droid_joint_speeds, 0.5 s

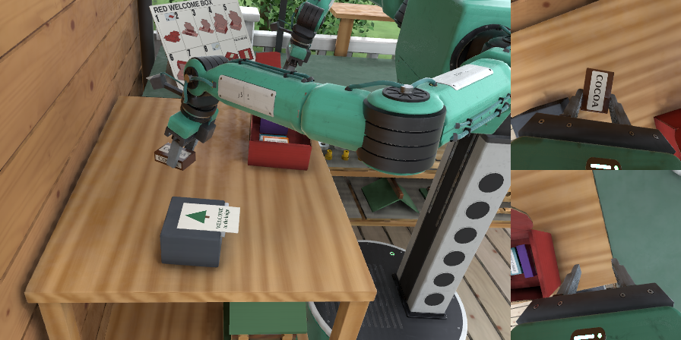R joints 110 69 -123 138 69 -70 73, 432 -291 106, 26 0 -97, 0 -100 -1, 60. L joints 91 47 -97 93 84 -65 20, 691 246 122, 29 -15 -95, -47 -88 0, 48. Torso joints 639. Base. Camera 571 1011 605, -5 -83 -55, -100 0 8

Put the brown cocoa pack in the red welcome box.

[0.00, 0.00, 0.00, 0.00, 0.00, 0.00, 0.00, 0.46, 0.07, 0.47, -0.09, 0.95, -0.31, -0.18, 0.87, 0.65, 0.001, 0.000, 0.000, 0.000]
